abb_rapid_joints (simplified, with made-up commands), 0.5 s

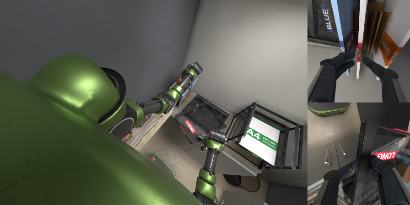R joints -18 1 99 -16 -102 -64, 480 -74 109, 17 40 -90, 12 90 42, 0, tips 0 -6 142, 12 12 144, -12 6 145. L joints 2 42 61 -34 -85 -85, 775 299 256, 33 -8 -94, -3 99 -10, 17, tips 0 17 145, 12 -17 146, -12 -16 146. Torso joints 750. Base. Camera 86 50 942, 39 38 -84, 70 -72 0
T_ROB_R: MoveAbsJ [-18.2,0.8,99.5,-16.4,-101.8,-63.6], v10, fine, tool0;
T_ROB_R: g_MoveTo 0.0;
T_ROB_R: Set_thumb [0.0,-6.0,142.4];
T_ROB_R: Set_index [11.5,11.7,144.3];
T_ROB_R: Set_middle [-11.5,6.4,144.8];
T_ROB_L: MoveAbsJ [2.4,41.6,61.0,-34.5,-85.0,-85.4], v10, fine, tool0;
T_ROB_L: g_MoveTo 16.7;
T_ROB_L: Set_thumb [0.0,17.4,145.3];
T_ROB_L: Set_index [11.5,-16.6,146.3];
T_ROB_L: Set_middle [-11.5,-16.2,146.4];
Set_torso [749.8];
Set_base [0.0,0.0,0.0];

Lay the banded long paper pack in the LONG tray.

T_ROB_R: MoveAbsJ [-7.1,0.1,100.5,-16.3,-93.8,-92.4], v150, fine, tool0;
T_ROB_R: Set_thumb [0.0,15.0,130.3];
T_ROB_R: Set_index [11.5,-5.6,136.0];
T_ROB_R: Set_middle [-11.5,-12.6,134.8];
T_ROB_L: g_MoveTo 16.5;
T_ROB_L: Set_thumb [0.0,17.2,145.0];
T_ROB_L: Set_index [11.5,-17.1,146.5];
T_ROB_L: Set_middle [-11.5,-15.7,146.3];
